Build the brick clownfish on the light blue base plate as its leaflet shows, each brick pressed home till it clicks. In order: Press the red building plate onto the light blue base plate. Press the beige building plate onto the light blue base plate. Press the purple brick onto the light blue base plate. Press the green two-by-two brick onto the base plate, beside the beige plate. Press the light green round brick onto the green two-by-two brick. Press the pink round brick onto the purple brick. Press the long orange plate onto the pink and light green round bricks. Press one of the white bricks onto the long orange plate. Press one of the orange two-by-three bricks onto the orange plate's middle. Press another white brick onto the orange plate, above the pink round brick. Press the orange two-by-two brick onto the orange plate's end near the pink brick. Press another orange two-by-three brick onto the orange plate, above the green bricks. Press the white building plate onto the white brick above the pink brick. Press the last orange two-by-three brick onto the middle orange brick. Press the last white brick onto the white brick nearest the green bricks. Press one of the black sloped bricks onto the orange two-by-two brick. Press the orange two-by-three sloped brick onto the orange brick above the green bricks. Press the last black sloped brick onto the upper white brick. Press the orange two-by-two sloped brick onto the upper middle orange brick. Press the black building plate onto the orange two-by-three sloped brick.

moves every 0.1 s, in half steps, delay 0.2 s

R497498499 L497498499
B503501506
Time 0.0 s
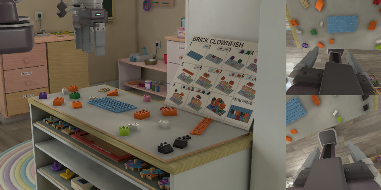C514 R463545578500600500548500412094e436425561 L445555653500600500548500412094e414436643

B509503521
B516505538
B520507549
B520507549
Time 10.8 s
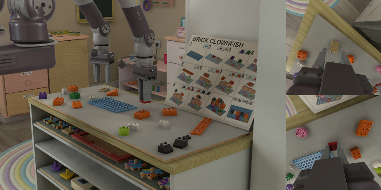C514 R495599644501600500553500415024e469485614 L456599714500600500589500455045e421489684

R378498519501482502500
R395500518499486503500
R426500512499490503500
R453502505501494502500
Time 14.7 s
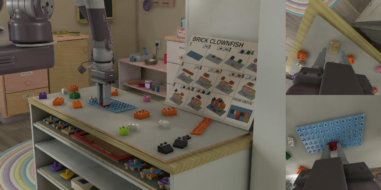C514 R464605650500600500566500425024e451484623 L457600715500600500589500455045e422491684

L499524498
L496520497
L499512498
L499506498
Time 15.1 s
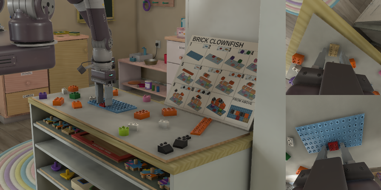C514 R464605650500600500566500425045e451484623 L457606715500600500589500455045e422496685

hold
hold
L498498496500500500460
L498498496500500500460
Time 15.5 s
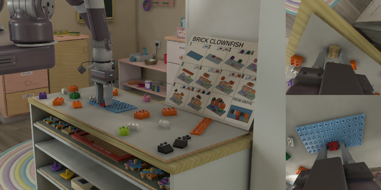C514 R464605650500600500566500425045e451484623 L457607715500600500589500455045e422497685

L499498498500500500472
hold
hold
hold
R500486496 L501486493500498500500
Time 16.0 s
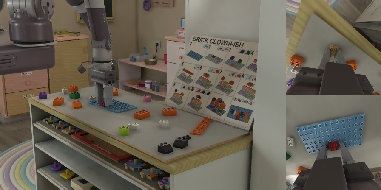C514 R464605650500600500566500425045e451484623 L457607715500600500589500455024e422497685

R503472488e506472495 L502472486500496500500e500492496
R508470465500498500500 L506460466500486500500
R515474439500494500500 L511456441500476500500
R525484410500492500500 L520468408501462502500
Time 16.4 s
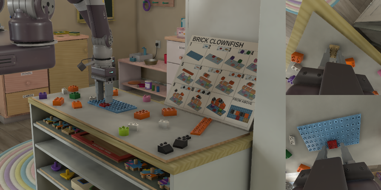C514 R465601647500600500566500425045e452479621 L458602712500600500592500460024e422492682

R532494387500492500500 L526484385500452500500
R535498374500492500500 L528496371500446500500
R536500369500492500500 L528498366498444501500
R536500367500490500500 L529498363497442499500
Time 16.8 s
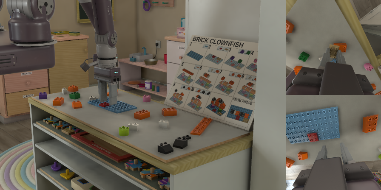C514 R471599625500600501571500429045e460474611 L463598689500600501600500492024e428484669

R536498367498490501500e550496407 L529500363497442499500e535486421
R534498368498490501500e534500388 L528500366497442499500e537490420
R536498373500490500500e523502382 L528500369499444498500e521496456
R534498386500492500500 L526498379499450498500e518502422
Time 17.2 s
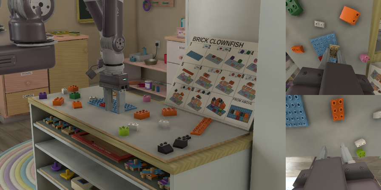C514 R478599596500600501576501435045e473472592 L469598660500600500594500535024e435481651

R531496403497494499500 L521500396500456500500
R522496431496494497500 L513504427498468501500
R514498460 L508510456497480499500
R507496483 L503516483
